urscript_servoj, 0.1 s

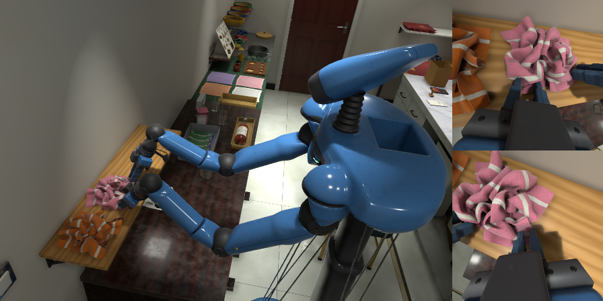R joints -7 56 65 11 -95 -22, 774 -83 316, 38 25 -89, 54 -84 0, 13. L joints -10 42 86 10 -88 1, 748 59 316, 59 -28 -75, -26 -95 15, 29. Torso joints 789. Base. Camera 276 949 1247, 10 -81 -57, -98 -17 7
servoj([-0.1281, 0.9688, 1.1281, 0.1969, -1.6630, -0.3855]) # right
rq_move(221) # right
servoj([-0.1739, 0.7332, 1.4999, 0.1742, -1.5361, 0.0180]) # left
rq_move(177) # left
set_torso([0.789])
set_base([0.000, 0.000, 0.0000])

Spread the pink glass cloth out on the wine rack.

servoj([-0.1328, 0.9593, 1.1298, 0.1946, -1.6552, -0.3831]) # right
rq_move(172) # right
servoj([-0.1737, 0.7329, 1.5008, 0.1745, -1.5364, 0.0179]) # left
set_base([0.000, 0.000, 0.0001])
